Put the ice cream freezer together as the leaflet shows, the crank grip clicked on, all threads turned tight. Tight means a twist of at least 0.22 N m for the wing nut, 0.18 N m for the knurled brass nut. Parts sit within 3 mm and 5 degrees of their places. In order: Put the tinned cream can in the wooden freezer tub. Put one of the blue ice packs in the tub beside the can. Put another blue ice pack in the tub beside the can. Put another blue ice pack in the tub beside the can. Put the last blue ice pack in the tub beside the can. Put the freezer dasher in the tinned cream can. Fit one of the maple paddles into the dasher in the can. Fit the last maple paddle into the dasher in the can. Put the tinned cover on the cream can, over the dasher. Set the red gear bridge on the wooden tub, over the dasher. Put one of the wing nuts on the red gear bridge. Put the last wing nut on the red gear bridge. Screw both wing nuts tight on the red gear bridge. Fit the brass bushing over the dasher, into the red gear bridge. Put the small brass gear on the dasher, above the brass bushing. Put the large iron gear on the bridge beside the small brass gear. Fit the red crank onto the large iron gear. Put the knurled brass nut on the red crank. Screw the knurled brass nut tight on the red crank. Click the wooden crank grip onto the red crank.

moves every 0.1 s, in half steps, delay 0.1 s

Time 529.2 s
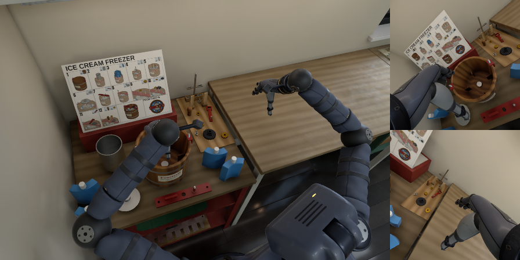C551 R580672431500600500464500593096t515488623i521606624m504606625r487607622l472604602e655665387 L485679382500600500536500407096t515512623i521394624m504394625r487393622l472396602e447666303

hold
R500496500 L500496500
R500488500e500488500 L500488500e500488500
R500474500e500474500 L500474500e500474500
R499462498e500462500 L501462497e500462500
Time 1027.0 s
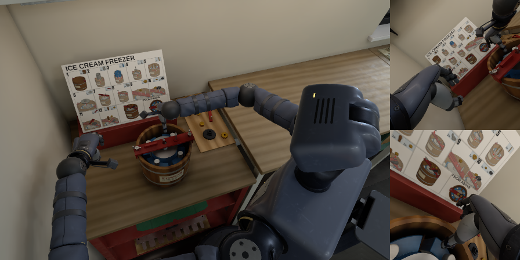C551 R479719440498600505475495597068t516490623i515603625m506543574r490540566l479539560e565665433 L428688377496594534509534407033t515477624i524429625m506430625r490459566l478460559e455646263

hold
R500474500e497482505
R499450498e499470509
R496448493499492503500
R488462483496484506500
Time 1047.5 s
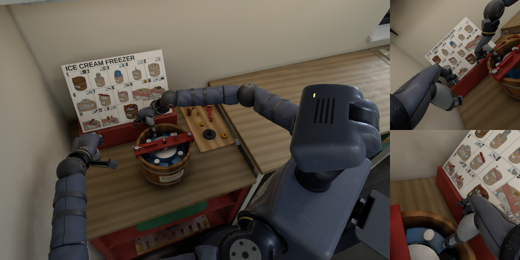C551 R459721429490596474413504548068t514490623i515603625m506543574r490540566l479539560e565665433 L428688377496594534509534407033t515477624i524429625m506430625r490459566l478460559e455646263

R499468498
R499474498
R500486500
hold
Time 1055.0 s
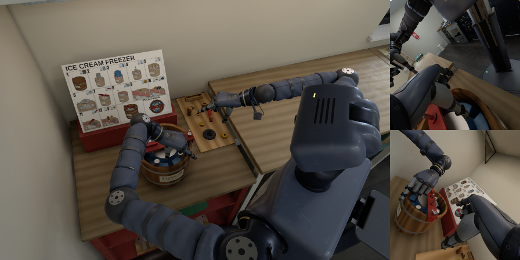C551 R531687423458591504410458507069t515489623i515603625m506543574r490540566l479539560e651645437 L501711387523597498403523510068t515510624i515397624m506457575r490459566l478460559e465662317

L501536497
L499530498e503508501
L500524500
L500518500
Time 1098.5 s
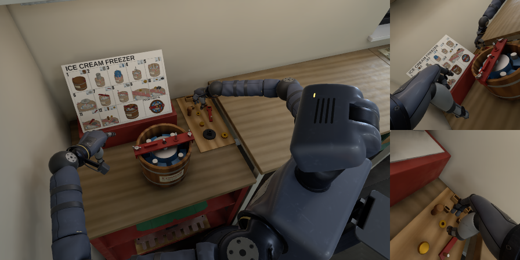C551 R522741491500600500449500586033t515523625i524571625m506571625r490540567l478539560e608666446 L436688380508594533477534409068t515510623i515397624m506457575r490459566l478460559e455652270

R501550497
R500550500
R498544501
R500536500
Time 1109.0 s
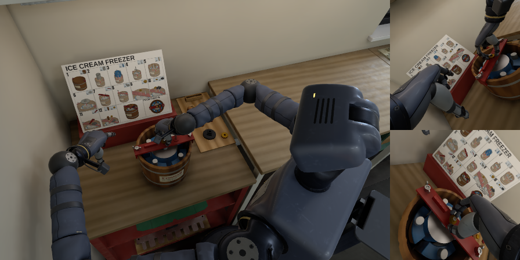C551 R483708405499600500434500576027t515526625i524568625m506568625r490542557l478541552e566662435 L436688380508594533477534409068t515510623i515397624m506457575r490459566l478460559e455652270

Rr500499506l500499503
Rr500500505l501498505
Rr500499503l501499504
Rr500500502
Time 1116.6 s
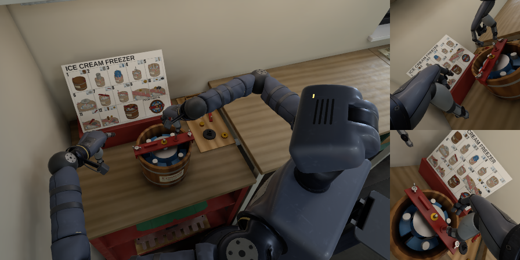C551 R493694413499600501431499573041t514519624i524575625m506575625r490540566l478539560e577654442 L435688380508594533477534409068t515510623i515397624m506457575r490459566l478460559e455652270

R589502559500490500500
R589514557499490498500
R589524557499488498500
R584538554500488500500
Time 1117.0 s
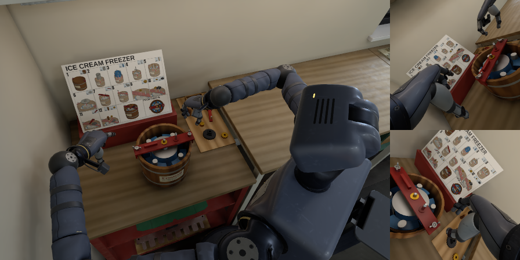C551 R513694425499600501426499567043t514518624i524575625m506576625r490540566l478539560e603653449 L436688380508594533477534409068t515510623i515397624m506457575r490459566l478460559e455652270

R579552552500490500500e614496489
R571566548500490500500e602494483
R567574543500490500500
R565578542500490500500
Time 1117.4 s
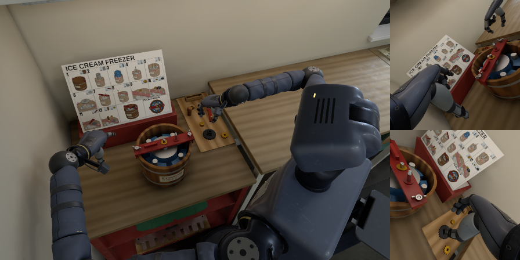C551 R532707438499600500420499560043t514518624i524575625m506576625r490540566l478539560e632652445 L436688380508594533477534409068t515510623i515397624m506457575r490459566l478460559e455652270

R563578542500492500500
R563578542500492500500
R565578542501490502500
R565576542503490501500
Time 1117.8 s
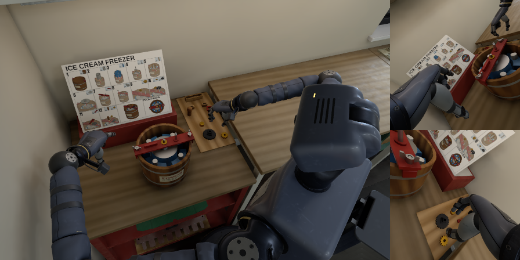C551 R544722446500600500417499555043t514518624i524575625m506576625r490540566l478539560e642652441 L436688380508594533477534409068t515510623i515397624m506457575r490459566l478460559e455652270

R561574538502490499500
R544566530500494500500
R527554516500496500500
R511530507
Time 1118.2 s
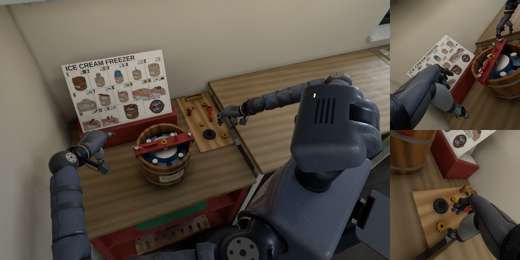C551 R557739454499600501413499549043t514518624i524575625m506576625r490540566l478539560e649652438 L436688380508594533477534409068t515510623i515397624m506457575r490459566l478460559e455652270

hold
hold
hold
hold
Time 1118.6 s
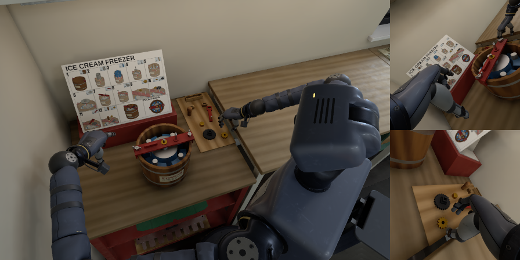C551 R558742454499600501413499549043t514518624i524575625m506576625r490540566l478539560e649652438 L436688380508594533477534409068t515510623i515397624m506457575r490459566l478460559e455652270

hold
R498498501
R498498501
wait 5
R500500500
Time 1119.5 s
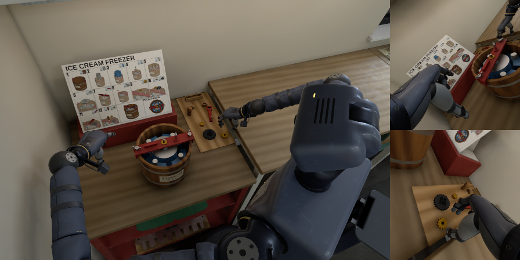C551 R558741455499600501413499549043t514518624i524575625m506576625r490540566l478539560e649652438 L436688380508594533477534409068t515510623i515397624m506457575r490459566l478460559e455652270

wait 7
R500522500498500501500
R497546499
R497554499
R498550501501500502500
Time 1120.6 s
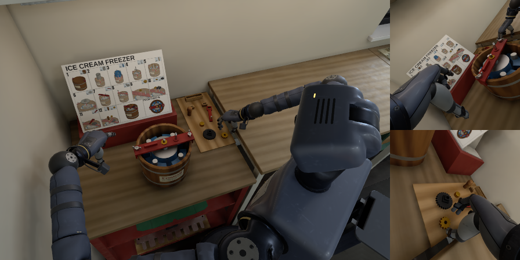C551 R557748454499600500413499549043t514518624i524575625m506576625r490540566l478539560e647654439 L436688380508594533477534409068t515510623i515397624m506457575r490459566l478460559e455652270

R500544500
R501538497
R499522498
hold
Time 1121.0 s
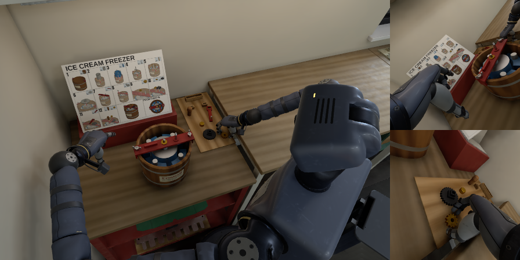C551 R557757454498600501413498549043t514518624i524575625m506576625r490540566l478539560e644660439 L436688380508594533477534409068t515510623i515397624m506457575r490459566l478460559e455652270

hold
Rt501505500i500496500m500496500
Rt501513500i500488500m500488500
Ri500488500m500488500
Rt500511500i500488500m500488500
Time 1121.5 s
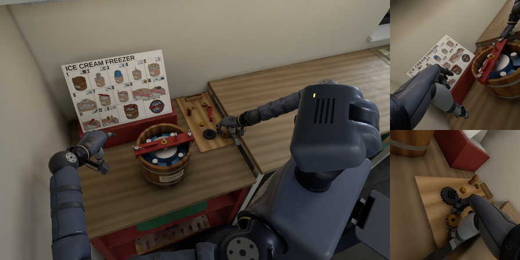C551 R557757454498600501413498549034t515522624i524571625m506571625r490540566l478539560e643660439 L436688380508594533477534409068t515510623i515397624m506457575r490459566l478460559e455652270

Rt500503499i499500499m500499499
Rt501512496i499498498m500497497r500500498l501500498
Rt502521493i498495497m499494496r500500497
Ri499492497m499491496l501500497
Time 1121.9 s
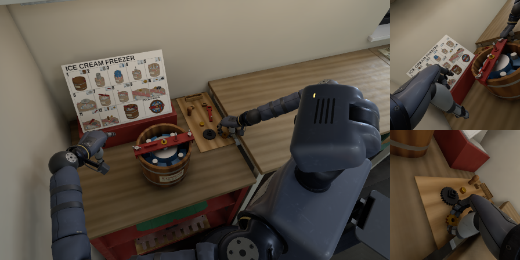C551 R557757454498600501413498549026t515526625i524566625m506567626r490540566l479539559e644660439 L436688380508594533477534409068t515510623i515397624m506457575r490459566l478460559e455652270

R500500500t501519494i498489497m499488496r500500497
Rm500488496r500500497l501500498
Rl500500498
Rm500489496r500500497l500500498
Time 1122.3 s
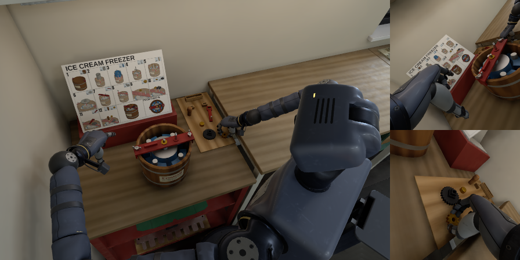C551 R557757454498600501413498549024t516528624i523566625m506567625r490540562l479540556e643661439 L436688380508594533477534409068t515510623i515397624m506457575r490459566l478460559e455652270

hold
Rt501520494i499490498r500501497l500501498
hold
hold
Rr500501498l500501498
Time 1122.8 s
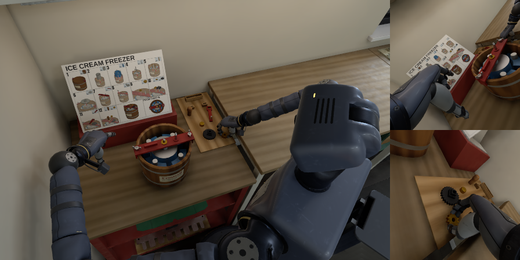C551 R557757454498600501413498549024t515527624i523566625m506567625r490541558l478541553e643661439 L436688380508594533477534409068t515510623i515397624m506457575r490459566l478460559e455652270

hold
hold
Rr500502499
hold
R502500499
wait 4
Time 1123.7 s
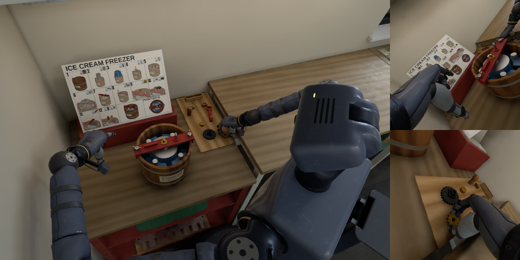C551 R558757454498600501413498549024t515527624i523566625m506567625r490543556l478541551e644660439 L436688380508594533477534409068t515510623i515397624m506457575r490459566l478460559e455652270

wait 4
R500480500
R497460499e505476503
R481448494500502500500e500474506
R461442486500504500500
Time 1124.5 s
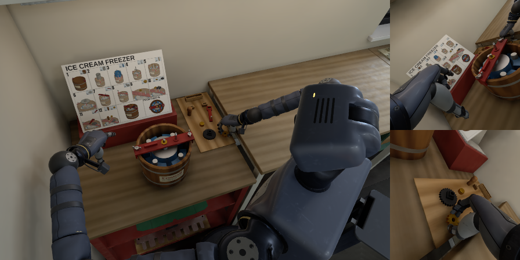C551 R558753454498600501413498549024t515527624i523566625m506567625r490543556l478541551e645658439 L436688380508594533477534409068t515510623i515397624m506457575r490459566l478460559e455652270

R444436479500508500500
R433430476500508500500
R428428474500508500500
R428428474500508500500
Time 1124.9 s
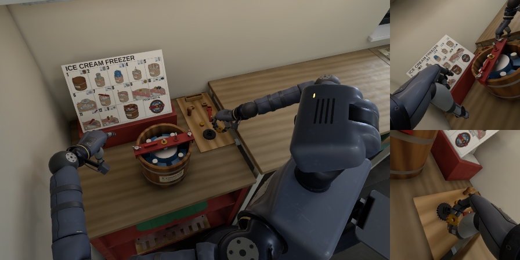C551 R545738450498600501416498554024t515527624i523566625m506567625r490543556l478541551e639657442 L436688380508594533477534409068t515510623i515397624m506457575r490459566l478460559e455652270

R430428473500508500500
R430430473500508500500
R428430474500508500500
R428428476500508500500
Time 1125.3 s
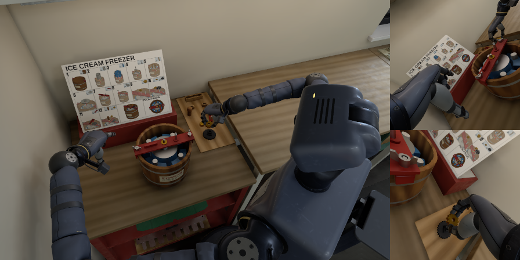C551 R531724445498600501419498558024t515527624i523566625m506567625r490543556l478541551e630658445 L436688380508594533477534409068t515510623i515397624m506457575r490459566l478460559e455652270

R430428473500508500500t500520494i499490497e420488514
R429430471500510500500
R428436463500510500500
R430442454500508500500
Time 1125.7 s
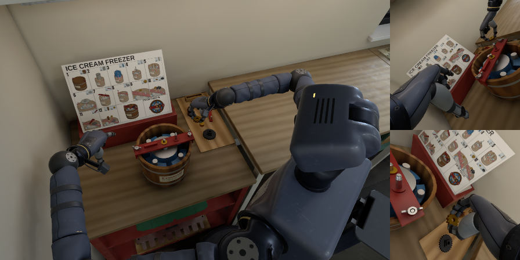C551 R516709439498600501423498563024t514527624i524566625m506567625r490543556l478541551e613656448 L436688380508594533477534409068t515510623i515397624m506457575r490459566l478460559e455652270

R431450445500508500500
R432458436500508500500
R433466428500508500500e396492478
R436474422500510500500e398488473
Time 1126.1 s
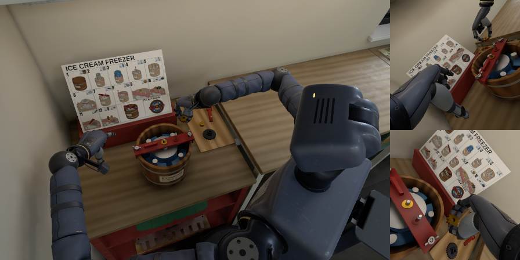C551 R501698428499600501427498568024t514527624i524565625m506567625r490543556l478541551e592655447 L436688380508594533477534409068t515510623i515397624m506457575r490459566l478460559e455652270

R439478419500510500500
R442480422500508500500
R457494441
R473508465501504502500t503520494
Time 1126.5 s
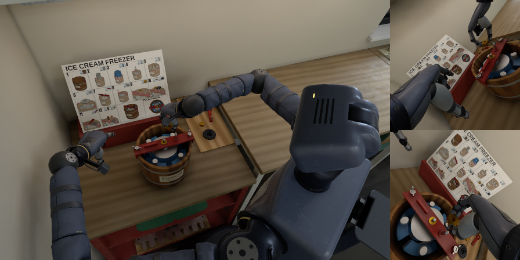C551 R486693409499600501432499573024t514527624i524565625m506567625r490543556l478541551e567654438 L435688380508594533477534409068t515510623i515397624m506457575r490459566l478460559e455652270

R489508487
R499502496500500500500
R502500499
hold
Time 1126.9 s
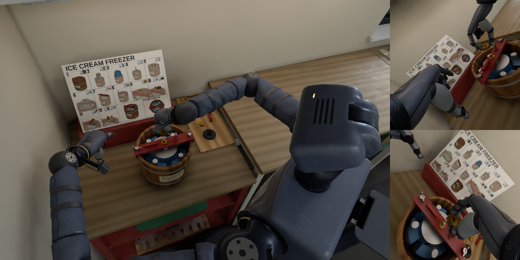C551 R483694406499600501433498574024t515527624i524565625m506567625r490543556l478541551e565655436 L436688380508594533477534409068t515510623i515397624m506457575r490459566l478460559e455652270

R500500500
hold
hold
hold
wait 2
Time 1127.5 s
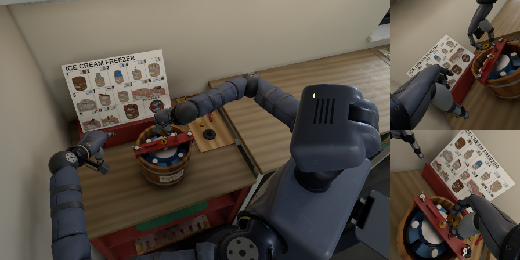C551 R483694406499600501433498574024t515527624i524565625m506567625r490543556l478541551e565655436 L436688380508594533477534409068t515510623i515397624m506457575r490459566l478460559e455652270

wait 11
R500502500
R499514498500498500500
R500528494
R501536496500498500500e501514497
R499536498e501512497
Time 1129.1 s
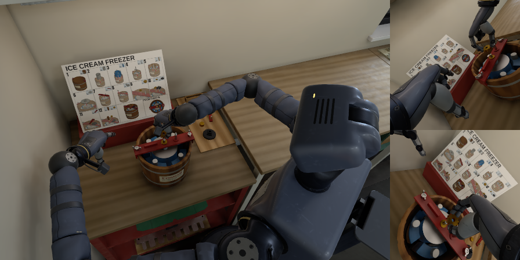C551 R483697406499600501432498573024t515527624i524565625m506567625r490543556l478541551e565657436 L436688380508594533477534409068t515510623i515397624m506457575r490459566l478460559e455652270

R500528500
R502520499
R500514500
R500514500
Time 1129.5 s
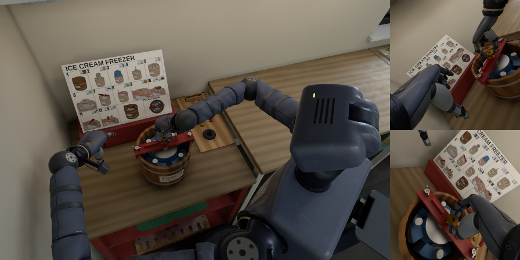C551 R483704405499600501432498573024t515527624i524565625m506567625r490543556l478541551e566659436 L436688380508594533477534409068t515510623i515397624m506457575r490459566l478460559e455652270

hold
hold
hold
hold
